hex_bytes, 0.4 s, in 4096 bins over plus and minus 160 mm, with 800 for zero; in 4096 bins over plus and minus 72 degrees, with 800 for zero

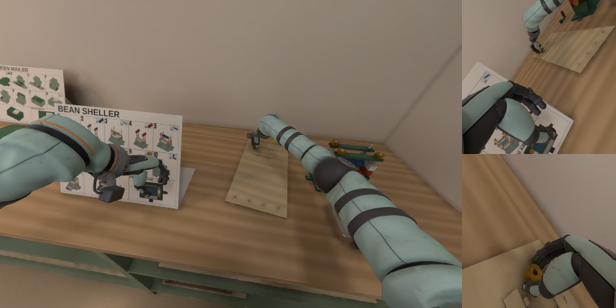R 140 454 626, -1 100 0, -9 0 100, 28, tips 12 20 105, 20 60 105, 5 61 106. L -174 314 249, 0 100 0, -44 0 -90, 30, tips 12 -18 105, 20 -61 105, 5 -61 105. Base. Camera 476, 3 63 78, 100 -4 0

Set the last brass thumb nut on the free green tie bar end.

800800800800800800EE78018418018007BD8088027BB806800800800800800800A12800800800800800800800800800800800800
